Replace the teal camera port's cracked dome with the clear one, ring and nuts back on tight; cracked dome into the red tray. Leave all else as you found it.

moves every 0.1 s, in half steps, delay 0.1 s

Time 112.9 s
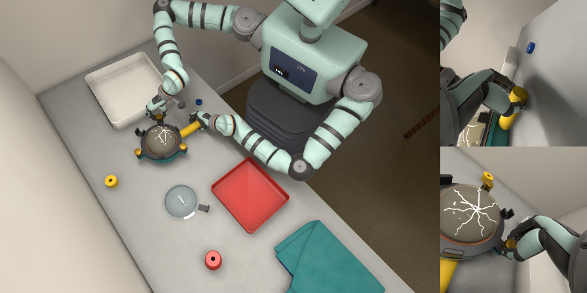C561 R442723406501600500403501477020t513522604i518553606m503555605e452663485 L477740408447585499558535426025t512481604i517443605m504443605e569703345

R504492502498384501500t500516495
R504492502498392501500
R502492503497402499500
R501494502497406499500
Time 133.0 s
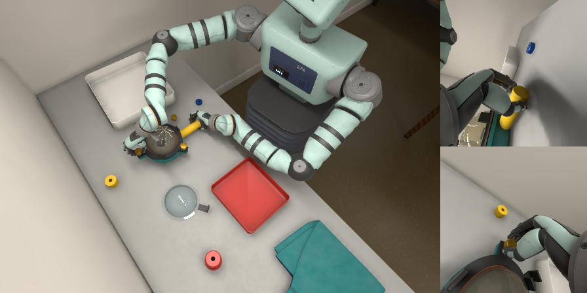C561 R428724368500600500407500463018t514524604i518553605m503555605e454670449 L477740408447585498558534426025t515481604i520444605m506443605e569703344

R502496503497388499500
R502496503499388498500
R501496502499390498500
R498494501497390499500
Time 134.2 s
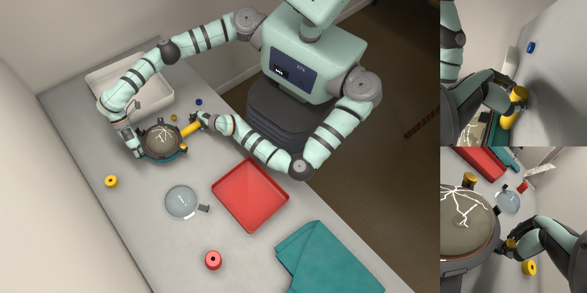C561 R428724369500600499546499411018t515523604i519553605m504554605e456679449 L477740408447585498558534426025t515481604i520444605m506443605e569703344

R502494499500504500500t497512497i499494498m500497499
R503496501500514500500t499504499i500498499m500499499
R503496501502552499500t500499500i500501500m500501500
R500496500502590499500t500499500i500501500m500501500e481476564
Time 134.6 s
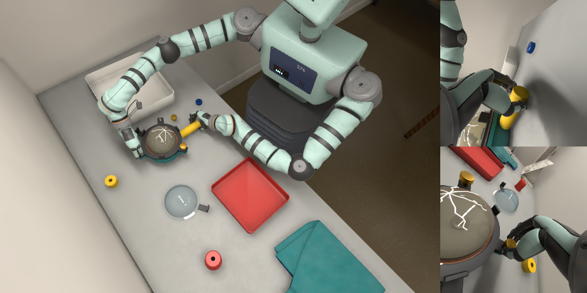C561 R428724369500600500537500407020t514522604i519553605m504555605e455679451 L477740408447585499558534426025t514481604i520444605m506443605e569703344

R503496501500608500500t500498500i500502500m500502500
R506496501497610499500t501498500i500502500m500503500
R504496499497610499500t500495500i500506500m500506500
R504496499499610498500t499497500i499506500
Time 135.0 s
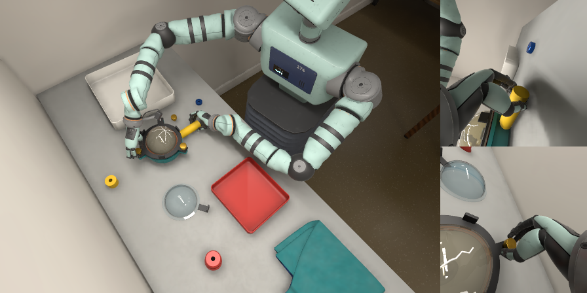C561 R428724369500600500460501408025t514520604i519556605m504558605e452671462 L477740408447585498558534426025t514481604i520444605m506443605e569703344

R503496498500612500500i499505500
R502494499501612502500
R502494499501610502500
R502496499501612502500
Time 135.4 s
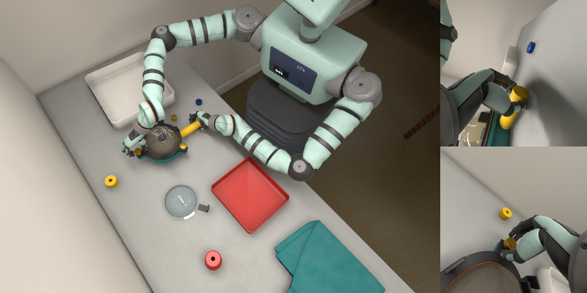C561 R428724369502600499405501468032t513517604i518562605m504562605e453668453 L477740408447585498558534426025t514481604i520444605m506443605e569703344

R503496501502612503500
R503494501504604502500
R504492502503564501500
R506494501501522502500
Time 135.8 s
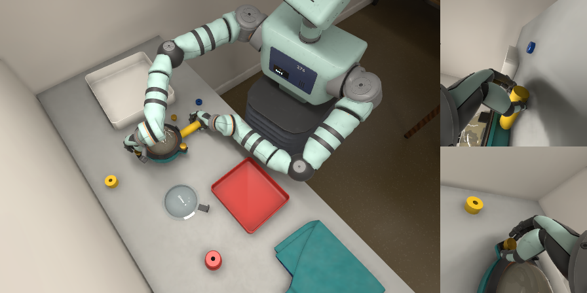C561 R427724368501600499410501543032t513517604i518562605m504562605e461668434 L477740408447585499557534426025t515481604i520444605m506443605e569703344

hold
hold
Rt499503500i500497500m500498500
Rt499505500i500495500m500495500
hold
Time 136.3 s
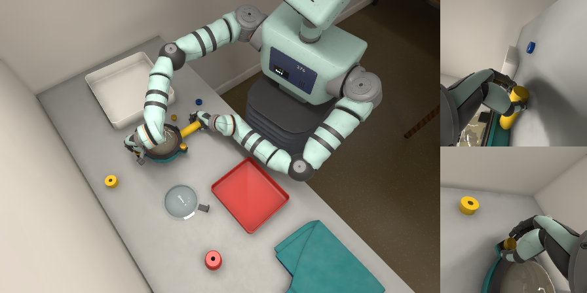C561 R427724368500600499412501547032t513517604i518562605m504562605e462668431 L477740408447585498557534426025t514481604i520444605m506443605e569703344

Rt500504500i500495500m500495500
Rt500504500i500495500m499500500
Rt500504500i500499500m500501500
Rt500499500i500499500m500499500
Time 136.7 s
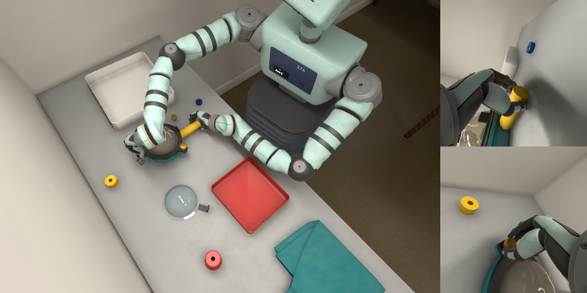C561 R427724368500600499412501547022t513523604i518556606m503558605e462668431 L477740408447585498557534426025t514481604i520444605m506443605e569703344

Rt501505499i499495499m500497500
Rt501510497i499490498m500495499
Rt501515495i499488496m500494498
hold
Rt501515495i499488496m500493498
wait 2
Rm501494498
hold
R506496501500494500500
R506496501500454500500
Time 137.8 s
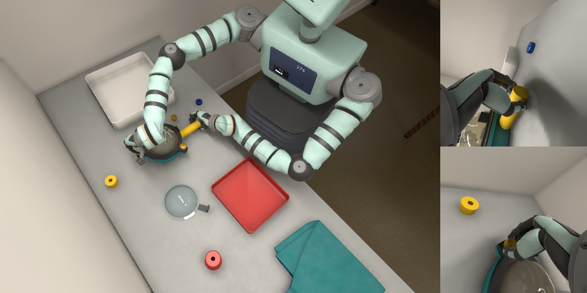C561 R427724368500600499412500547019t513525604i517555605m503556605e462668431 L477740408447585498557534426025t514481604i520444605m506443605e569703344

R506496501500410500500e460500573
R504496502500392500500
R504496502500390500500
R504496502497388499500
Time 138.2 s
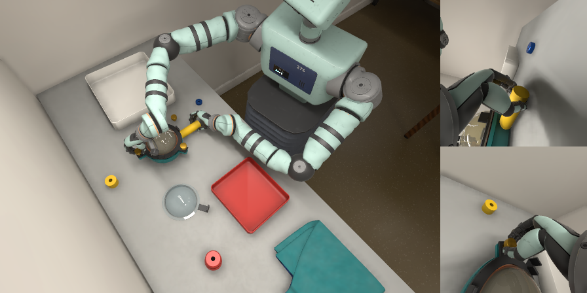C561 R428724368500600500400500493019t513524604i517555605m503556605e456668444 L477740408447585498558534426025t514481604i520444605m506443605e569703344

R504496502497388499500
R504496502498388501500
R504496502498388501500
R501496502497390499500
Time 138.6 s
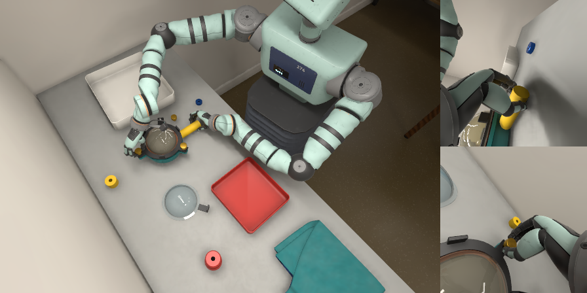C561 R428724368500600501439501421019t513524604i517554605m503556605e452670460 L477740408447585498558534426025t515481604i520444605m506443605e569703344

R500494500499394498500
R500494500499392498500t499515495i500490497
R500496500497394499500
R503496501497430499500
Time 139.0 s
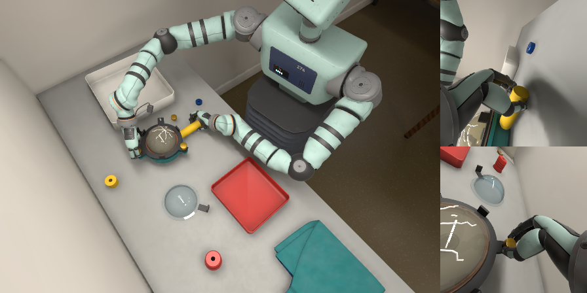C561 R428724369500600501516501401019t515523604i517554605m504555605e453677457 L477740408447585498558534426025t515481604i520444605m506443605e569703344

R504496499497474499500
R504494499500494500500
hold
Rt497516495m500496498
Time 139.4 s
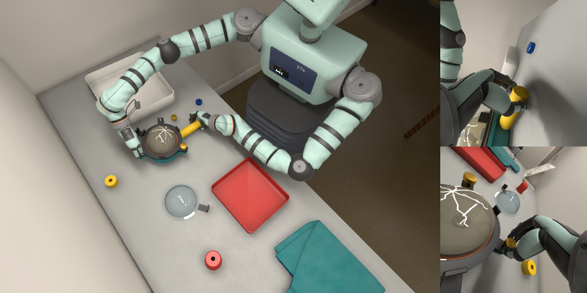C561 R428724369500600499546499411019t514524604i518554605m504555605e455678449 L477740408447585498558534426025t515481604i520444605m506443605e569703344

Rt498513497i500492498m500497499
R503496501500504500500t499505499i500497499m500499499
R503496501500512500500t501500500i500501500m500501500
R503496501500548500500t500499500m500501500
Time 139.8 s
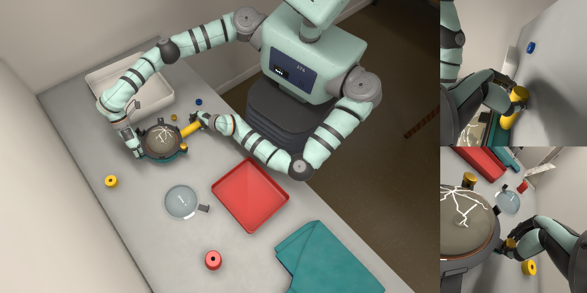C561 R428724369500600500546500411019t514523604i518554605m503555605e455678449 L477740408447585498558534426025t515481604i520444605m506443605e569703344

R503496501502588499500t500498500i500502500m500502500e481476564
R503496501500604500500t500498500i500502500m500503500
R504496499498604501500t500496500i500505500m500505500
R504496499497606499500i499505500
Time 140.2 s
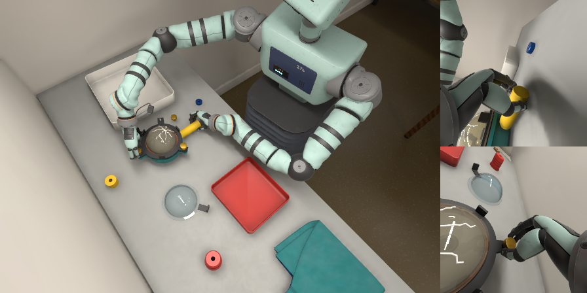C561 R428724369500600501492501400024t514521604i518557605m503557605e452673461 L477740408447585498558534426025t515481604i520444605m506443605e569703344

R504496499500608500500t499497500
R503494498500610500500
R501494497499612503500m500501500
R500494500501612502500
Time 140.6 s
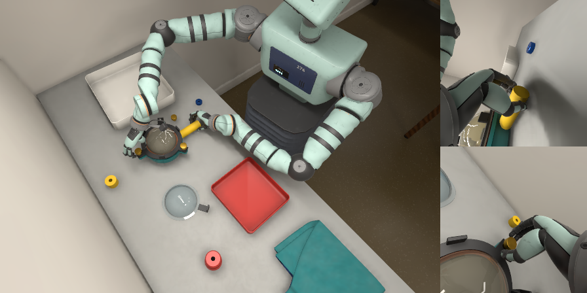C561 R428724369502600500422501437032t513517604i518562605m503561605e452667458 L477740408447585498558534426025t515481604i520444605m506443605e569703344

R502494499501612502500
R502494499504610502500
R503494501504608502500
R506494501504572502500
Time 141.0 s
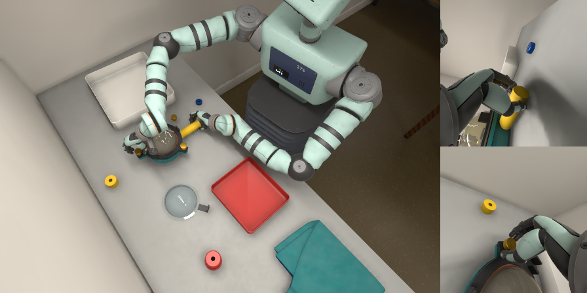C561 R427724368501600498401501516033t513517604i517562605m503562605e458666440 L477740408447585498558534426025t515481604i520444605m506443605e569703344

R506494501503528501500
hold
hold
R504496502t500502500i500498500m500499500
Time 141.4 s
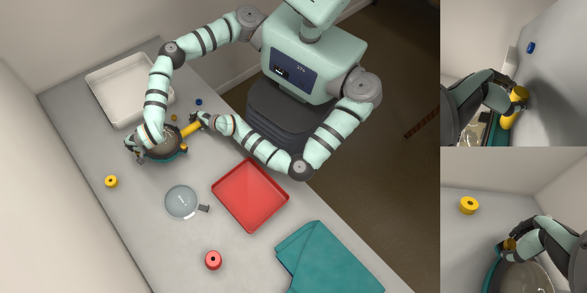C561 R427723368501600499412501547033t513517604i517562605m503562605e462667431 L477740408447585498558534426025t515481604i520444605m506443605e569703344

Rt500505500i500495500m500495500
Ri500495500
Rt500505500i500495500m500495500
Rt500504500i500495500m500495500
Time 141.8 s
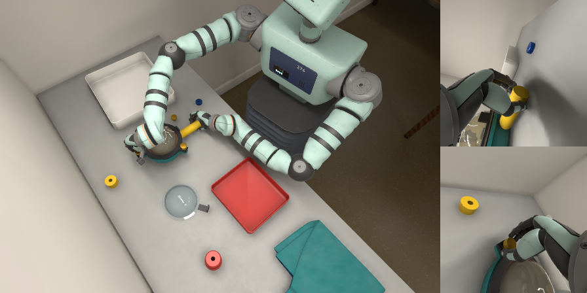C561 R427723368501600499412501547025t513521604i517558605m503558605e463667431 L477740408447585499558534426025t515481604i520444605m506443605e569703344

Rt500504500i500494500m500495500
Rt500502499i500498499m500500499
Rt500508498i500494498m500498499
Rt501514496i500491497m500497498
Rt501516495i500490497m500495498
Rt501514496
Rt500510497i499492498m500496499
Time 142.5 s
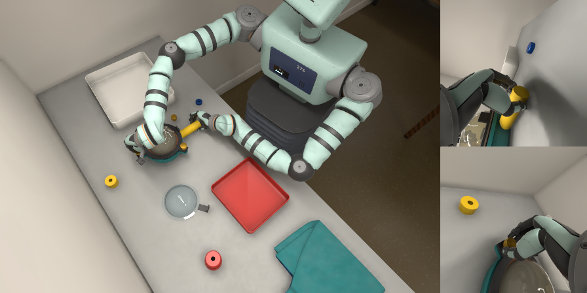C561 R427724368501600500412501547019t513524604i518555605m503556605e463667431 L477740408447585499557534426025t515481604i520444605m506443605e569703344

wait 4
R504496502500498500500
R504496502500464500500e485496527
R504496502500418500500
R504496502498394501500t501511497m501496499
R504496502498388501500t501513496i500491497
